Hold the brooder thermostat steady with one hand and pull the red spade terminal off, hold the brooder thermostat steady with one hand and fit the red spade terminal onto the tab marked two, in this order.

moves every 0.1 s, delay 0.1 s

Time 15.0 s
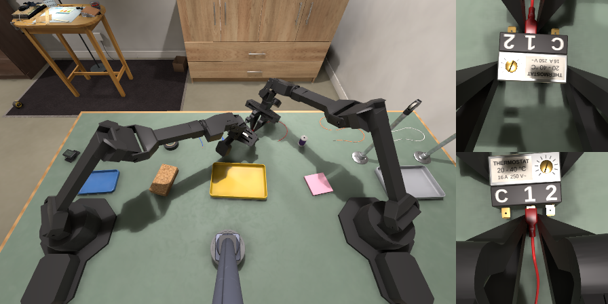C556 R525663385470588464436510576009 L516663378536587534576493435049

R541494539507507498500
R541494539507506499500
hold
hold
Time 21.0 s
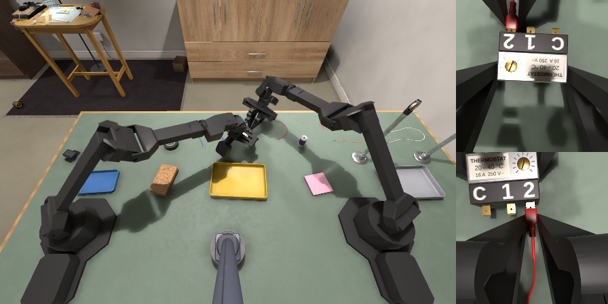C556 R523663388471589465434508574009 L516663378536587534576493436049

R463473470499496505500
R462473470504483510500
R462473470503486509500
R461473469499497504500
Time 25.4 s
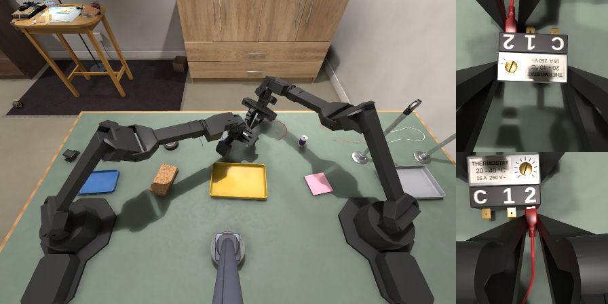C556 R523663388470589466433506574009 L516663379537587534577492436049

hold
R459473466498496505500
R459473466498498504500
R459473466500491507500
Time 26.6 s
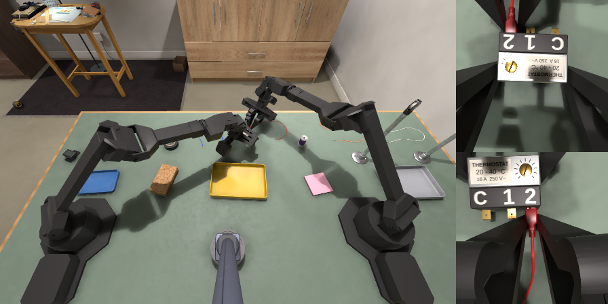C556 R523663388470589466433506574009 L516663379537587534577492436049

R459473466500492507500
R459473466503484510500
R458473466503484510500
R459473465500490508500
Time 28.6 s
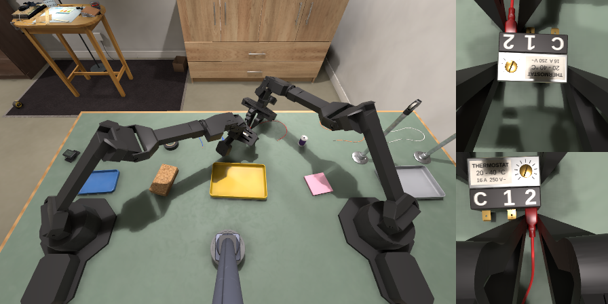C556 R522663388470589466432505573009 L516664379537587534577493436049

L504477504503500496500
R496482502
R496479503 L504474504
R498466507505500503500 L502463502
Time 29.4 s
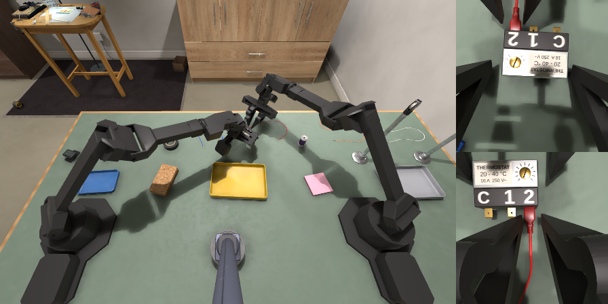C556 R523659389470589465432505573016 L515661378536587534577493437066

R506455512503501503537 L496430498
R505463509 L498437499
R504469507 L499444500504500494500
R502476505502500502500 L501451501
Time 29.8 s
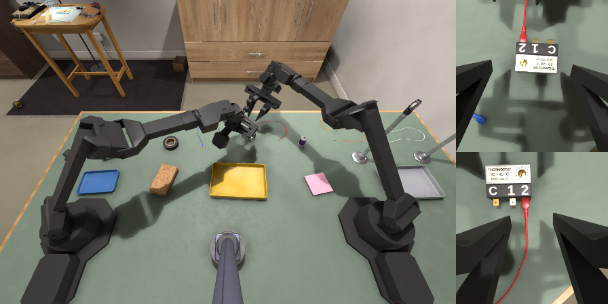C556 R525648392469589467432504573044 L513648377536587534577493437066

hold
hold
hold
hold
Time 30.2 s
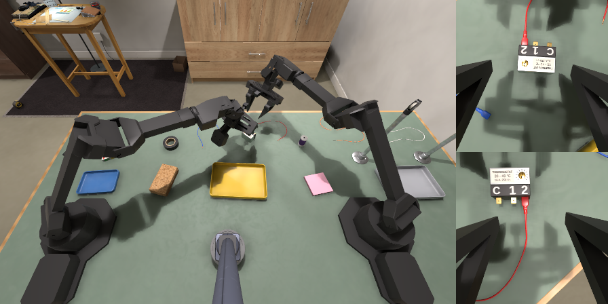C556 R525645393468589467432503573056 L513645377537586535577493437066

hold
hold
hold
hold
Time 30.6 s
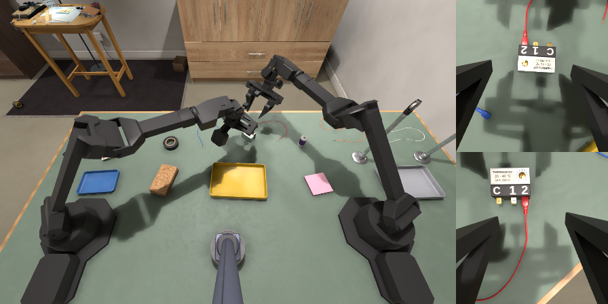C556 R525645393468589467432503573056 L513645377537586535577493437066

hold
hold
hold
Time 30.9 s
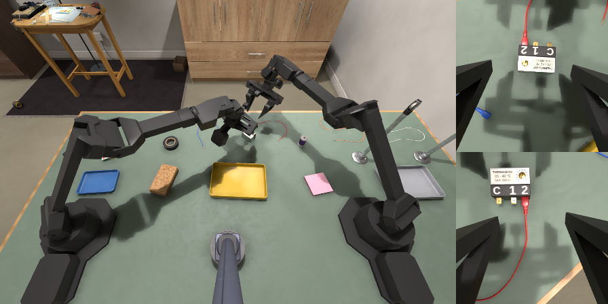C556 R525645393468589467432503573056 L513645377537586535577493437066

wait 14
L502466502503500495500
done
